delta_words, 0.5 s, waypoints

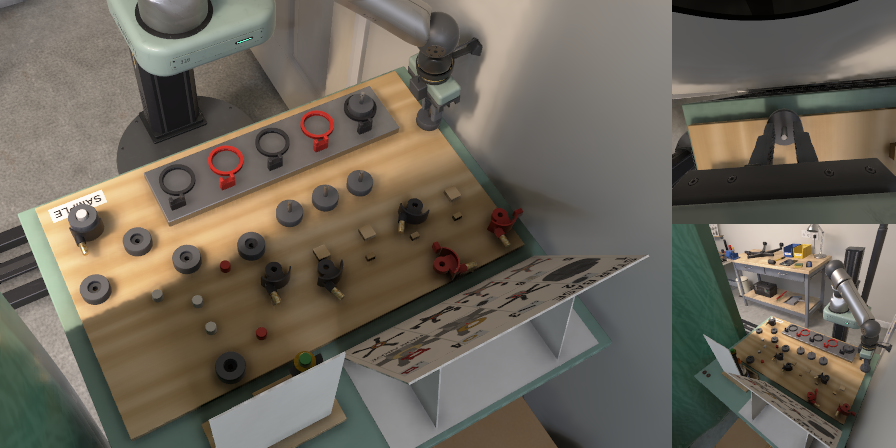R 277 1146 939, 15 99 8, 49 -1 -87, 22. Camera 1988, 6 86 50, 100 -7 0

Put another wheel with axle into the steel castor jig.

R right 0 cw 1 close 22
